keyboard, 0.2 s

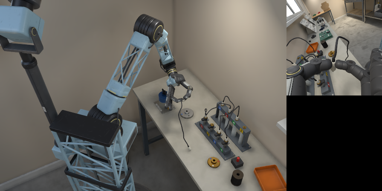R 150 1251 1228, 27 38 -88, -92 38 -11, 5, tips 0 -17 157, 30 103 174, 0 11 160, -30 94 177. Base. Camera 1523, -5 70 72, 100 7 0

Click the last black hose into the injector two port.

> a8 f12 w3 i2 e1 l1 x5
